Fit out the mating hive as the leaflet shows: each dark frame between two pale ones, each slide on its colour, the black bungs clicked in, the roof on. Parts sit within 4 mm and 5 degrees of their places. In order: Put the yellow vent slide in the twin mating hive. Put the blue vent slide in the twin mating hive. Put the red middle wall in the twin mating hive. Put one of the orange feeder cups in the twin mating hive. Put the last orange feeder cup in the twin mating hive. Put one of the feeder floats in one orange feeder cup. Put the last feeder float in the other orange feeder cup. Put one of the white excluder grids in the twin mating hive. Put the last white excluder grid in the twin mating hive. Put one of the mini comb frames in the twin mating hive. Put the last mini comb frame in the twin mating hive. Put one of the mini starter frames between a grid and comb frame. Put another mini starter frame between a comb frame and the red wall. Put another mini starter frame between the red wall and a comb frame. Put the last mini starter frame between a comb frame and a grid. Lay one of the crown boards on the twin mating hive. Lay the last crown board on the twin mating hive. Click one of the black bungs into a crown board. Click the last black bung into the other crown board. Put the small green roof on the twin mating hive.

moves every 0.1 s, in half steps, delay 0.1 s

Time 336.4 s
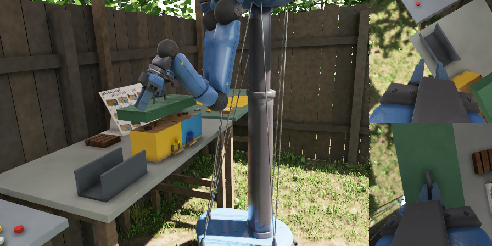C514 R465561620475588459414499551011e531560676 L455553511451585480463500593032e530558559

R542524478
R519516492
hold
hold
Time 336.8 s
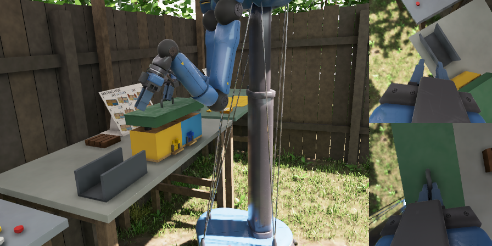C514 R472565616476588459414500550011e538560679 L455553511451585481463500593032e530558559

hold
hold
hold
hold
R502512499
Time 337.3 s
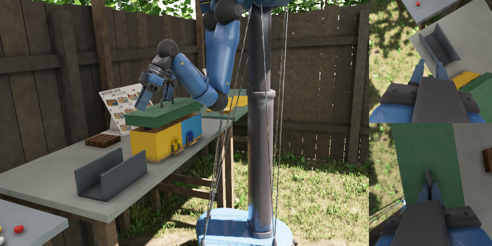C514 R472565616477588459414500550011e537560679 L455553511451585481463500593032e530558559

R502528499501502502500
R501530502
R500522500
R501516502
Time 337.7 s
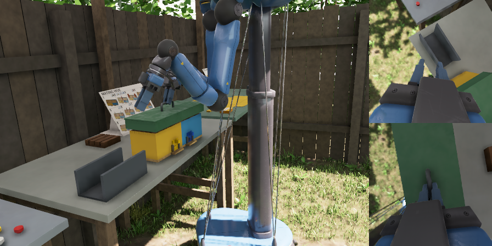C514 R472570616475588460414499551011e540560681 L455553511451585481463500593032e530558559

R503512500
R501512502
R500512500
R501514502
